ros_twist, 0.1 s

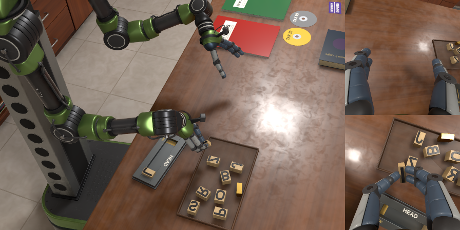R 566 -137 88, 49 8 -87, 25 -97 5, 10, tips 0 -13 145, 12 13 146, -12 13 146. L 620 188 165, 67 -28 -68, -27 -95 13, 126, tips 0 75 145, 12 -74 147, -12 -74 147. Base. Camera 783 -1061 1359, -21 62 -76, 97 22 -9

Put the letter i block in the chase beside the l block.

right_twist: {linear: {x: -0.257, y: -0.107, z: -0.009}, angular: {x: 0.27, y: 0.44, z: -0.81}}
right_gripper: {position: 0.000}
right_thumb: {thumb_x: 0.000, thumb_y: 0.000, thumb_z: 0.000}
right_index: {index_x: 0.000, index_y: 0.010, index_z: 0.000}
right_middle: {middle_x: 0.000, middle_y: 0.009, middle_z: 0.000}
left_twist: {linear: {x: 0.000, y: 0.000, z: 0.000}, angular: {x: 0.00, y: 0.00, z: 0.00}}
left_gripper: {position: 0.126}
left_thumb: {thumb_x: 0.000, thumb_y: 0.000, thumb_z: 0.000}
left_index: {index_x: 0.000, index_y: 0.000, index_z: 0.000}
left_middle: {middle_x: 0.000, middle_y: 0.000, middle_z: 0.000}
cmd_vel: {linear: {x: 0.000, y: 0.000}, angular: {z: 0.00}}
